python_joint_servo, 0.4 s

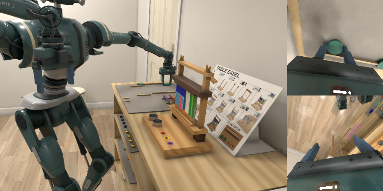R joints -11 125 25 134 122 -74 50, 302 -264 266, 0 0 -100, 0 100 0, 110. L joints 53 87 -87 44 -65 65 -94, 253 759 22, 1 1 -100, -71 -71 -2, 49. Torso joints 393. Base. Camera 887 -739 483, -46 83 -33, 87 49 4
right.servo_j([-0.197, 2.178, 0.435, 2.336, 2.137, -1.297, 0.881])
right.gripper.move(0.110)
left.servo_j([0.917, 1.511, -1.513, 0.762, -1.142, 1.129, -1.632])
left.gripper.move(0.049)
torso.move(0.393)
base.move(0.000, 0.000, 0.000)

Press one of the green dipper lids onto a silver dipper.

right.servo_j([-0.196, 2.177, 0.434, 2.337, 2.136, -1.297, 0.880])
left.servo_j([0.932, 1.529, -1.501, 0.783, -1.166, 1.146, -1.620])
left.gripper.move(0.038)
